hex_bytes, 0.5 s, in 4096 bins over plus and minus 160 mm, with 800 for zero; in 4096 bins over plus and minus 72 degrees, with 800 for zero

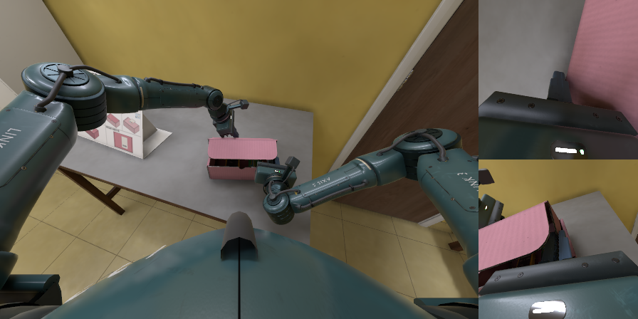R 112 393 373, 9 18 98, 99 11 -11, 5. L -15 419 515, 35 90 27, -2 29 -96, 0. Base. Head 0 48. Camera 1341, 0 74 67, 100 0 0

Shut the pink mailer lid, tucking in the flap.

7FF80674C800800800D1B800800800800800800FFF800800800800800
